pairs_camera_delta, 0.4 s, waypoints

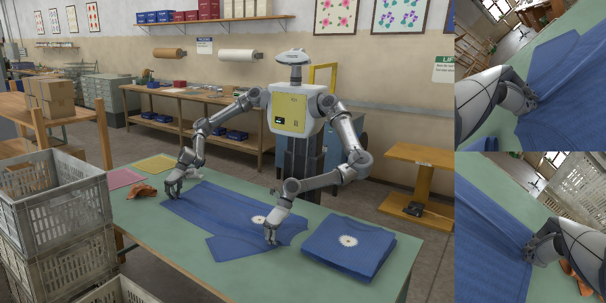R -274 240 1681, -1 95 30, -65 23 -73, 0, tips 17 39 135, 26 53 135, 7 55 136, -11 51 131. L 178 365 1314, -1 95 31, 66 -23 72, 0, tips 17 -40 135, 25 -54 136, 7 -54 135, -11 -51 132. Base. Camera 1600, -1 -94 -33

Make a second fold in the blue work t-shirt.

R: position x=+1 y=-2 z=+3 rotation rx=+0.8 ry=+0.2 rz=-0.6 thumb thumb_x=+4 thumb_y=+34 thumb_z=-16 index index_x=-6 index_y=-18 index_z=-9 middle middle_x=-1 middle_y=-13 middle_z=-6 ring ring_x=+0 ring_y=+0 ring_z=+0 | L: position x=+2 y=-2 z=+1 rotation rx=+1.1 ry=+0.1 rz=-0.3 thumb thumb_x=+4 thumb_y=-32 thumb_z=-16 index index_x=-6 index_y=+19 index_z=-10 middle middle_x=-1 middle_y=+10 middle_z=-5 ring ring_x=+0 ring_y=+0 ring_z=+0 | base forward=+0 left=+0 turn_left=+0.0
